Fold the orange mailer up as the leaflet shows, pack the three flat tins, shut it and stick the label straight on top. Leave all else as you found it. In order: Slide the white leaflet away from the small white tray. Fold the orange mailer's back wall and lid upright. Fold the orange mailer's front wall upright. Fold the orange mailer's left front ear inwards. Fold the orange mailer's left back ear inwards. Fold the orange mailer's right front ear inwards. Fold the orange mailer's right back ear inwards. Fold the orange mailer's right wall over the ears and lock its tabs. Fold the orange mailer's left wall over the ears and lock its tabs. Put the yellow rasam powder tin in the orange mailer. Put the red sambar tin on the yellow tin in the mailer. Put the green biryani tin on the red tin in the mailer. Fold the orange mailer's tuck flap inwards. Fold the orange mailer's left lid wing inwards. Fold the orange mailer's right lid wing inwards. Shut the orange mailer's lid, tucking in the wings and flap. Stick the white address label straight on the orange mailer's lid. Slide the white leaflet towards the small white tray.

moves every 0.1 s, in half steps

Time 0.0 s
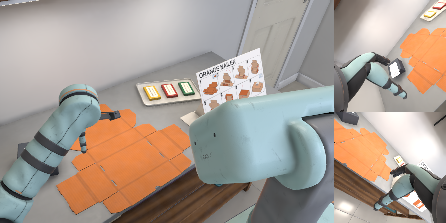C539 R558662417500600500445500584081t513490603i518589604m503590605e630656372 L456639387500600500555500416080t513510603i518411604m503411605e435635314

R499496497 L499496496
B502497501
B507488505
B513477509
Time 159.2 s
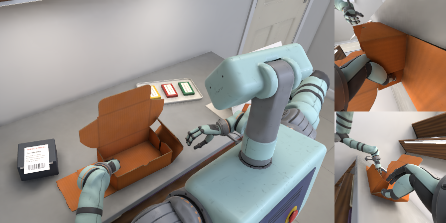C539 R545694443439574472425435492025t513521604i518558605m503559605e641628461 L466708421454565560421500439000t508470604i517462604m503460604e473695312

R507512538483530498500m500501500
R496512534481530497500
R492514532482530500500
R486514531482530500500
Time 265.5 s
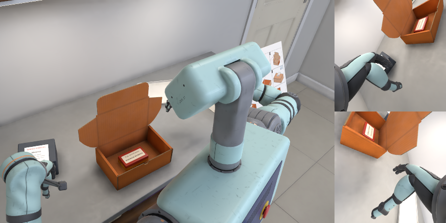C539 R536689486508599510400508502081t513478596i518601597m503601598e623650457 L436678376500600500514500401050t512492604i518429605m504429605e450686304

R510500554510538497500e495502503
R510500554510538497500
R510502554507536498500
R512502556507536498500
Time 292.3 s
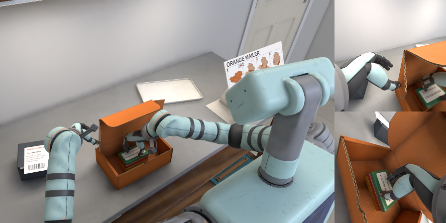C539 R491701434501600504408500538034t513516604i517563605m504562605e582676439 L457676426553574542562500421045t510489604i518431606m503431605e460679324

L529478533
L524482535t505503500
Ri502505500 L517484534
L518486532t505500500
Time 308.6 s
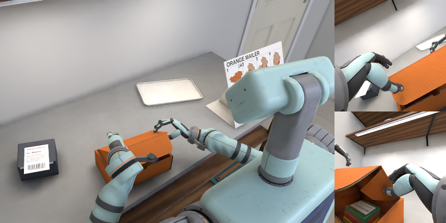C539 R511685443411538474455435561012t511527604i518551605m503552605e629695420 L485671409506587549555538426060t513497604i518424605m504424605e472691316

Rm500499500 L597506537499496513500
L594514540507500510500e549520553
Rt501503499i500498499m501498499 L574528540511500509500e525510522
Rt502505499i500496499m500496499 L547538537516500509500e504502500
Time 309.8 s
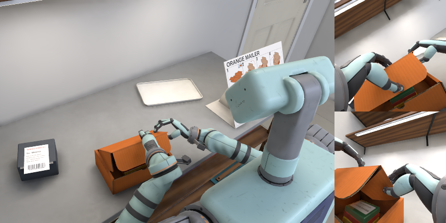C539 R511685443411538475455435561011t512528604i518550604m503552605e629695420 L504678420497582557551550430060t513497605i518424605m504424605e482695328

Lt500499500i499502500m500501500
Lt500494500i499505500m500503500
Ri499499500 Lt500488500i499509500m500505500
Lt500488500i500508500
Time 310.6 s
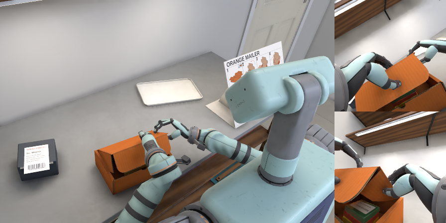C539 R511685443411538474455435561014t511525604i517550605m503552604e629695420 L504678420497582557551550430043t513487604i517433605m504430605e482695328

L493510497500510500500t500502500m500502500
L488516501500512500500t500503500i500501500
Rt502504499i500499500 L488518508498506499500
L488518512496502498500
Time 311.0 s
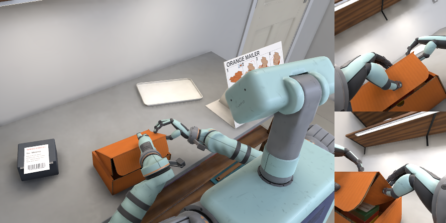C539 R511685443411538475455435561013t511525604i517550605m503552605e629695420 L502681421501583556547549427046t514490605i518433605m504431605e477692325

L489516515495500496500t499501500
L492514514i501500500
L493510510496500498500
R500498496504500502500 L494508508493500497500
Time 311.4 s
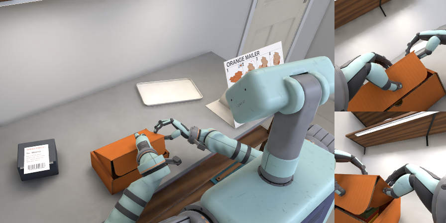C539 R511685443411538475455435561012t511526604i517549605m503551604e629695420 L500684424502585553548546425048t513492605i518432605m504431605e476692326

R501502492507500503500t502502500i500501500 L495508506486500492500t500499500i499500500
R501506492510500507500 L496508505482500487500e499494522
R503508493510500507500t502501500 L498510504482500487500e498492523
R503510493510500507500 L498510504481500489500t500498500
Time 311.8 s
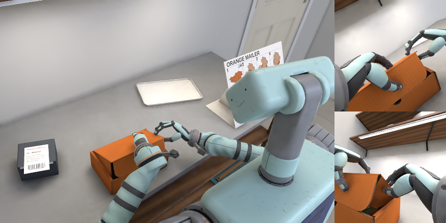C539 R511686442409535478458428556012t511527604i517550605m503553605e632690426 L499685425510590543551532420051t513493605i517431605m504427605e476691330

R503512493510500507500t502500500 L499514502479500488500i500501500
R501514492511500505500t502501500 L499518502480500486500
R501516492509500504500t502502500i500496499m501495499 L497520501482500487500t500498500
R501514494507498503500t501505499i500493498m501493498 L499520502484500491500
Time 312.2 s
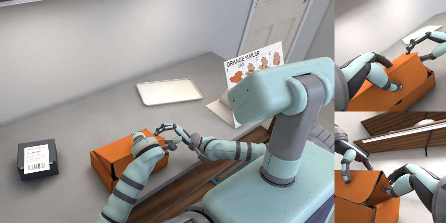C539 R513688441407532481463422550016t512529604i518557606m503558607e633686431 L499685425516593533553520418054t513494604i518430605m506424604e477690334

Rt501505499i500490498m501491498 L499522502m498508501
hold
R496508494499500497500t501502499
Rt501500500i499490497
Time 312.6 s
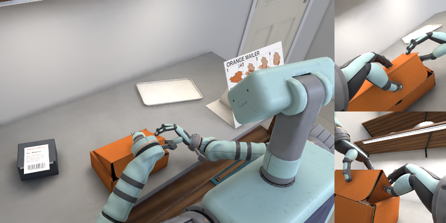C539 R513688441407531481464421550014t513532603i518557607m504559607e633685432 L499685425516593533553520418054t513493604i518430605m505424604e477690335

Rt501498501i499491498m500491498
R497504497t501497501i499492498m500492498 L499522502495500498500t500494500i500506500m498509501
R500498500t500494501i500495498m500495498 L498520504498500499500t500491500i500507500m498510501
R506492505t500491501i500499499m500498498 L498518504501502503500
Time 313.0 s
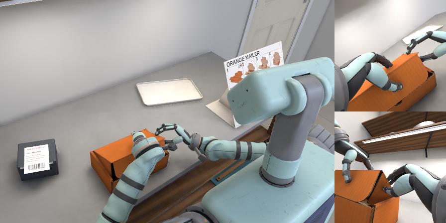C539 R513688441407532481463421550016t512528604i518557606m503557606e633685432 L499685425514593535553523418053t513494605i518431605m505425604e477690334

R520488514t500491501i500502499m500501498 L498516505505502504500
R530488520t501492500 L498516505505500504500
R534490522t500496500m500502500 L498518504503498503500
R537494521t500499500 L499518502503500503500
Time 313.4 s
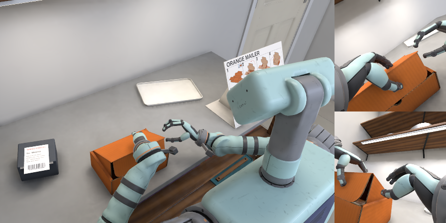C539 R520686445407532481463422550027t513520604i518559605m503559605e639680435 L499686425510591540552530420051t514493605i518432605m505427605e476690332

R538494522
R529494519
R513496510
hold
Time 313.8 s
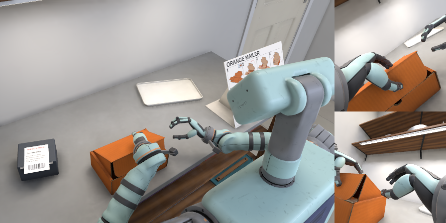C539 R526685448407532481462422550026t513520604i518559605m503559605e644674438 L499686425510591541551531420051t514493605i518432605m505427605e476690331

hold
L496510505498498499500
L495506506499498502500
L495506506503500503500
L497502503505500504500m499504500
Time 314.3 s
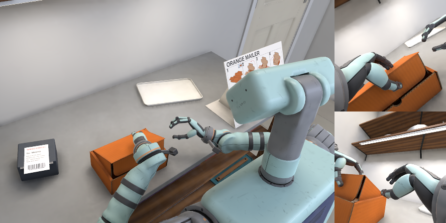C539 R525686449407532481462422550026t513520604i518559605m503559605e644674438 L498686427508590542551532420046t513491605i518435605m504430605e476690332

Lt501493500
L502500496502500501500
L501500498
Lt500495499
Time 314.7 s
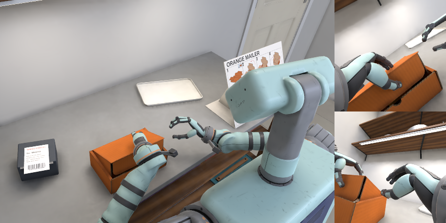C539 R525685449407532481463422550026t513520604i518559605m503559605e644674438 L498686427507590544550534421045t513490605i518435605m503430605e476690331

Lt500493499i499504499m500505499
hold
L501500498
L502504495i500503500
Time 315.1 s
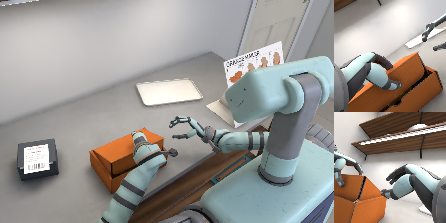C539 R525685449407532481462422550026t513520604i518559605m503559605e644674438 L498686427507590544550535421043t513489604i517436605m503431605e476690331

L503510493502500501500
L503512493504500502500t500495500
L503512493504500502500t500496500i500502500
L502508495t500498500i500501500m500504500
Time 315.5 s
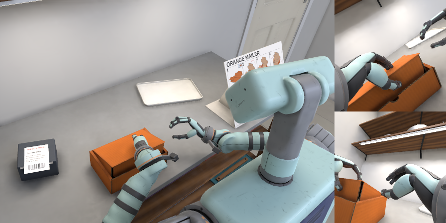C539 R525685449407532481462422550026t513520604i518559605m503559605e644674437 L499689426505589546550537422043t513489605i518436605m503430605e476691328

Lt500499500i499500500
Li500499500
Lt500496500i500501500
Lt500493500i500503500m500506500
L501500498498500499500
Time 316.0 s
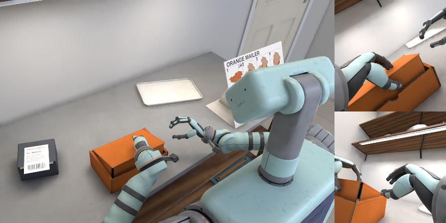C539 R525685449407532481462422550026t513520604i518559605m503559605e644674437 L499689426505589546550537422045t513491605i517436605m503430605e476692328

L502500496495498496500t499498500i500498500m500501500
L504498495491496491500t499508500i500488501m500493500
L504498495489494491500t499514500i500482500m500488500
L504496495489494491500t500514499i500484499m500488499
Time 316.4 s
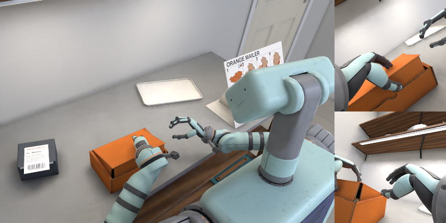C539 R525685449407532481462422550026t513520604i518559605m503559605e644674438 L500689425509591541554530421060t512497605i517425606m503423606e479693330

L504494495489494491500t500508499m500493499e512500521
L504494495489494491500
L505494494489494491500i500499500
L505494494489494491500
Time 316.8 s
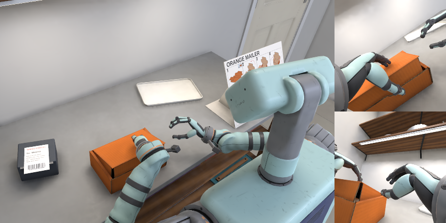C539 R525685449407532481462422550026t513520604i518559605m503559605e644674437 L501689424514593533559519422076t512505604i517416605m503416605e483693334

L505496494488496492500
L505500494488500492500
L505506494491500491500m500503501
L503512493491500491500m500505501
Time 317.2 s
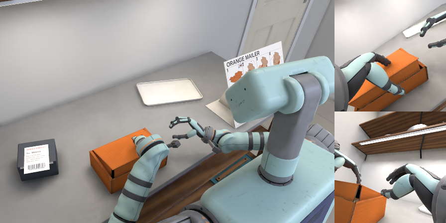C539 R525685449407532481462422550026t513520604i518559605m503559605e644674437 L502689423519595526561509421078t512505604i517416605m504413604e486694337

L502514495489500491500
L502512496489500491500m500506501
L501512498488500492500m499506501e497496507
L498512499488500492500m499506501e486490507
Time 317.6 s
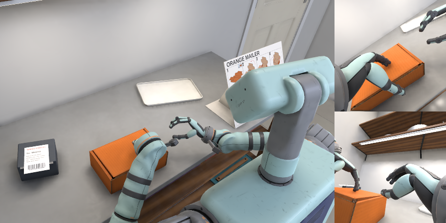C539 R525685449407532481463422550026t513520604i518559605m503559605e644674437 L503692422525595518561498421076t512505604i517416605m504415605e487694338

R499498497 L498510499492500494500e483490503
L496508498495500496500e482492501
L499510497e487496499
hold
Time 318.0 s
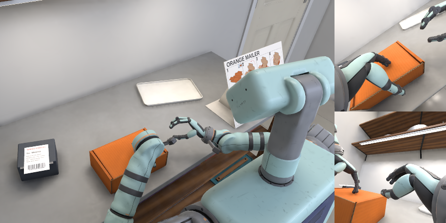C539 R526685449407532481463422550026t513520604i518559605m503559605e644674437 L502693422527595515561495421075t512505604i517416605m505417604e484692339

hold
R496492509509492491500t500495500i500505500m500505500 L498480499t500493500i500506500m498508501
R492488518519482482500 L494456495500500500500t500488500i500512500m498512501
R491486520523480478500 L475452487509500509500t500488500i500512500m500512500
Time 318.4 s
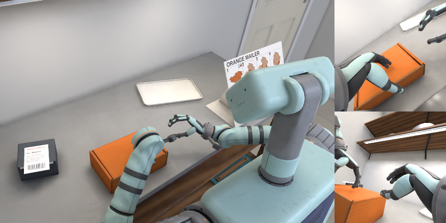C539 R524685451411539477454421542033t513517604i518562605m503562605e643667444 L501689422527595515561495421063t513499604i517423605m503424605e484691341

R494484519523480478500 L455462478519502517500t500488500i500512500m500512500
R493484516522480479500 L445474471523504521500t500487500i500512500m500512500
R489486515521480477500 L443482470525504522500t500488500i500512500m500505500
R485488513521482477500 L444484473525504522500t500497500i500505500m500505500
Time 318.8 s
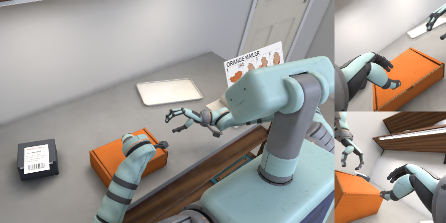C539 R523683455423558473437425520036t513515604i518564605m503564605e637649454 L490683418513594530559517421034t512484605i517438605m503438605e475690330

R485488513523482478500 L444486473525504522500t500497500i500504500m500504500
R483488508523480478500 L444486473525504522500m500501500
R480490504521480477500 L442486472525504522500t501488497i500509498m500504498
R478492501521480477500 L441490471525502522500t500499500i500501500m500501500e475478414
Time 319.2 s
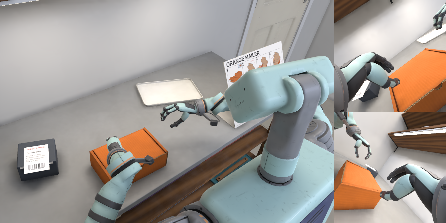C539 R519682458438574474424435498036t513515604i518564605m503564605e628633460 L477680413498588547551542425025t513480604i517443605m503441605e468688312

R475492497523480478500 L439490470525502522500t501492498i500505499m500504499
R471492496523482478500 L435492469525504522500t500504501i500496501m500499501
R471494496521482477500 L431496464527504523500t500503501
R472494494521480477500 L424500459525502522500
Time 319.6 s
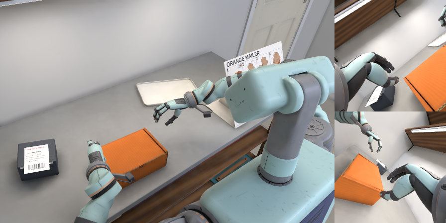C539 R514682458455587480416451476036t513515604i518564605m503564605e614619462 L462678406485576563539563434023t513478604i517443605m503442605e466682293

R475494493522482479500 L419506457525502522500
R485494495514490489500 L415512455522502519500
R496496498504496495500 L414518452519502517500
L414520452519502517500
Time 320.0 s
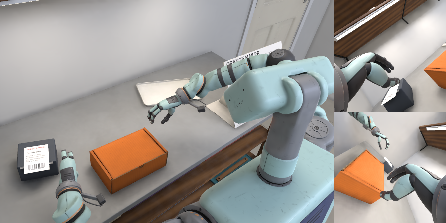C539 R510682457466593485415463464036t513515604i518564605m503564605e605612461 L442680397476562575527578444026t513480605i517441605m503441605e470680279

L416522453518502515500
L416520453518500515500
L422520454516500514500
L453510472509500509500
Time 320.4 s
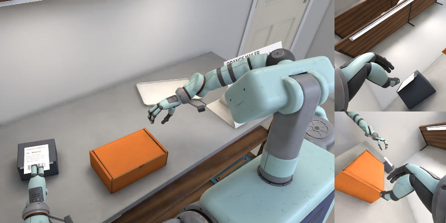C539 R510682457466593485415463464036t513515604i518564605m503564605e605612461 L424685387471549582517587454026t513480605i517441605m503441605e475683277

L486500492
hold
hold
hold
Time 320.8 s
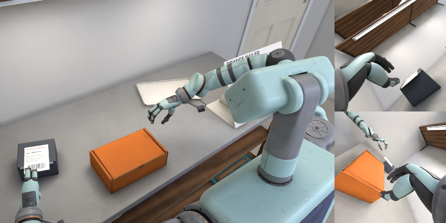C539 R510682457466593485415463464036t513515604i518564605m503564605e605612461 L422685386470547583516588456026t513480605i517441605m503441605e475683277

hold
R505496498 L504496502
hold
L504496500
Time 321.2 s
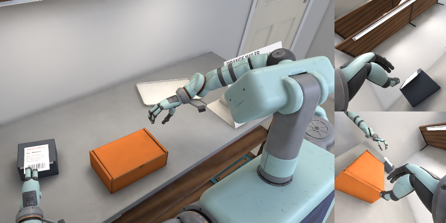C539 R511682457466593485415463464036t513515604i518564605m503564605e605611461 L422685386470547583516588456026t513480605i517441605m503441605e475683277

hold
hold
L494524519
L488550541
L487548549
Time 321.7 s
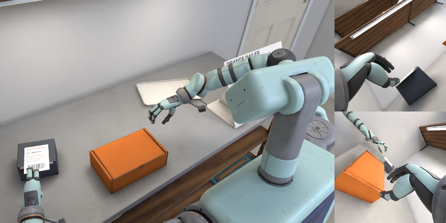C539 R511682457466593485415463464036t513515604i518564605m503564605e605611461 L420691391470547583516588456026t513480605i517441605m503441605e475686283

L486532551
L487516543
L490504533
L492498527
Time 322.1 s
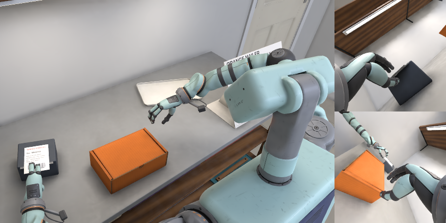C539 R511682457466593485415463464036t513515604i518564605m503564605e605611461 L417697401470547583516588456026t513480605i517441605m503441605e473689294

L493496525
L496496514
hold
L503496499
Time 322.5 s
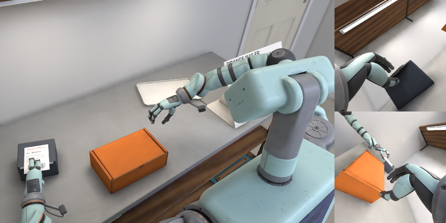C539 R511682457466593485415463464036t513515604i518564605m503564605e605611461 L416697404470547583516588456026t513480605i517441605m503441605e472689297

hold
Lt500496500i500503500m500503500
Lt500494500i500505500m500505500
Li500505500m500505500
Lt500495500i500506500m500506500
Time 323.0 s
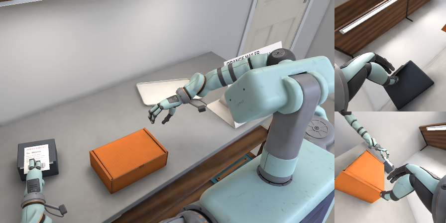C539 R511682457466593485415463464036t513515604i518564605m503564605e605611461 L416697404470547583516588455016t513475605i517446605m503446605e472689297

Lt500495500i500505500m500506500
Lt500495500i500506500m500506500
Lt500495500i500506500m500506500
Lt500495500i500506500m500506500
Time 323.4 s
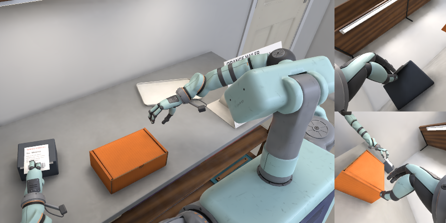C539 R511682457466593485415463464036t513515604i518564605m503564605e605611461 L416697404470547583516588456003t513469605i517453606m503453606e472689297

Lt500495500i500506500m500506500
Lt500494499i500502499m500501499
Lt500493498i500506498m500503498
Lt502484493i499512495m501507496
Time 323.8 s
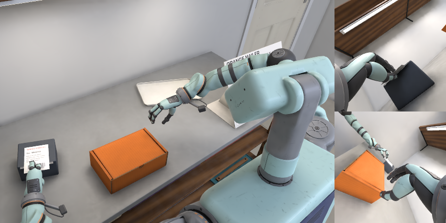C539 R511682457466593485415463464036t513515604i518564605m503564605e605611461 L416696404470547583516588456000t513466605i518454606m503454606e472689297

Lt503477488i498519491m501511494
Lt503477488i498520490m501512494
Li498519490
hold
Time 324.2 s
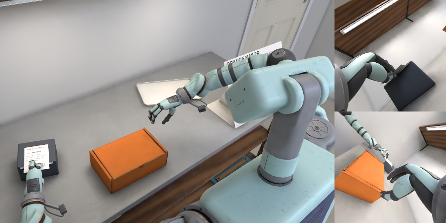C539 R511682457466593485415463464036t513515604i518564605m503564605e605611461 L416696404470547583516588456000t513464604i518456605m504455606e472689297

hold
L502492496
L502480495
L505466489
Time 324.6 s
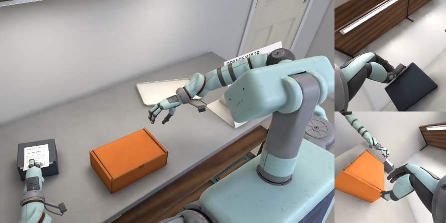C539 R511682458466593485415463464036t513515604i518564605m503564605e605611461 L416694404470547583516588456000t513464604i518457605m504456605e471688297

L507452484
L508444482
L507442484
L507436485
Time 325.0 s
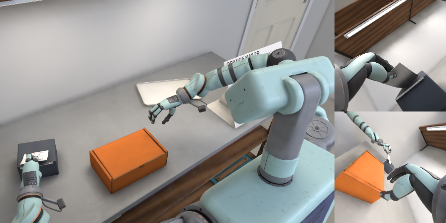C539 R511682457466593485415463464036t513515604i518564605m503564605e605611461 L417682400470547583516588455000t513464603i518457605m504457605e468683290

L512436488
L532446492502494501500
L555456499502490501500
L571472508500486500500
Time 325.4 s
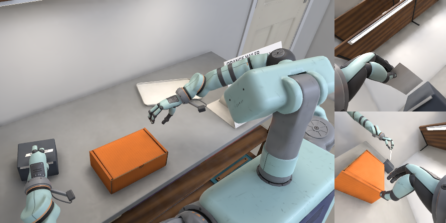C539 R511682457466593485415463464036t513515604i518564605m503564605e605611461 L425671399466547581518588457000t513464603i518457605m504457605e468681286

L579488514500484500500e546548519
L583492516502482501500e556554527
L582492517502482501500e562556537
L582494517500484500500
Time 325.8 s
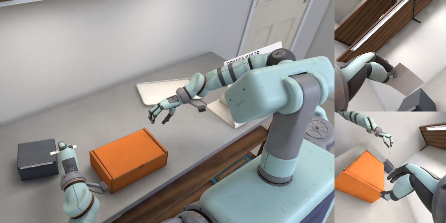C539 R511682457466593485415463464036t513515604i518564605m503564605e605611461 L443670403455547576524588460000t513464603i518457605m504457605e480693291

L581494515500484500500
L581494515500482500500
L575494514500484500500
L547494508500490500500
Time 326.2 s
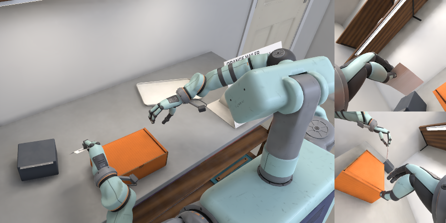C539 R511682457466593485415463464036t513515604i518564605m503564605e605611461 L459669406446547569529588463000t513464603i518457605m504457605e499703301

hold
L501498498
hold
hold
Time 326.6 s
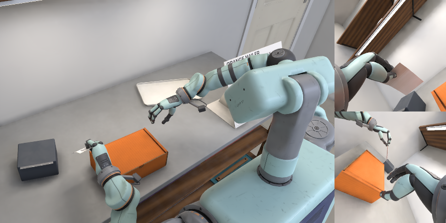C539 R511682457466593485415463464036t513515604i518564605m503564605e605611461 L460670406445547569530588463000t513464603i518457605m504457605e502704303

hold
hold
L500498496
hold
